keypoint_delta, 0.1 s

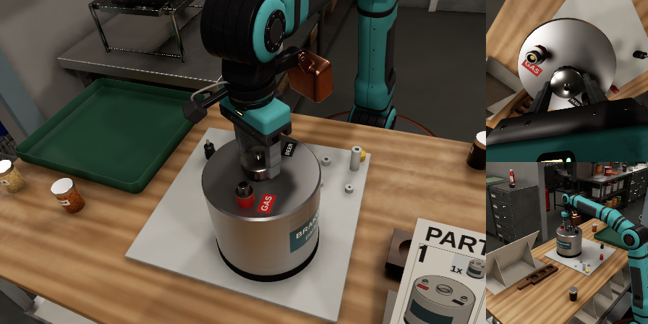R -21 422 435, 0 100 0, -62 0 79, 59. Base. Camera 652, -8 70 71, 99 11 0

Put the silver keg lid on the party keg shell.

R500505500494501508507500493
